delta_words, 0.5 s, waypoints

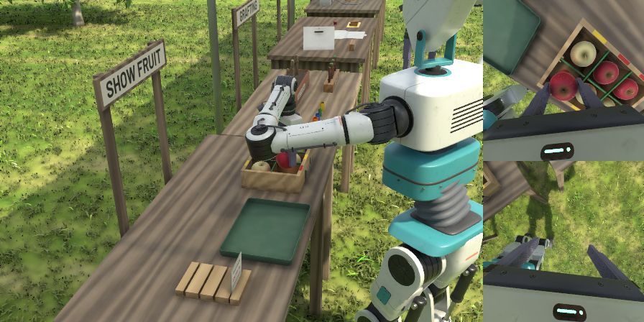R 624 599 1928, 0 100 0, 82 0 57, 128. L 116 822 1645, 0 100 0, -48 0 88, 66. Base. Camera 926, -2 45 89, 100 4 0

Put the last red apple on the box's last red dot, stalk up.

R right 0 L down 49 away 1 tipaway 0 close 5
